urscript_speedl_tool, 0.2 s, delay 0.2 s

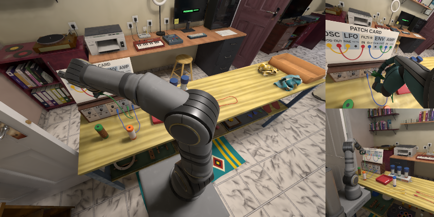R -276 371 387, -42 91 2, 33 14 93, 1, tips 15 29 90, 18 47 92, 5 37 53. Base. Camera 669, 0 77 64, 100 0 0

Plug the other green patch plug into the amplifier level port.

speedl(in_tool([-0.082, 0.208, 0.047, -0.14, 0.09, 0.59]), a=5)
rq_move(255)
set_thumb([0.000, 0.000, 0.000])
set_index([0.000, 0.000, 0.000])
set_middle([0.000, 0.000, 0.000])
set_base([0.000, 0.000, 0.00])
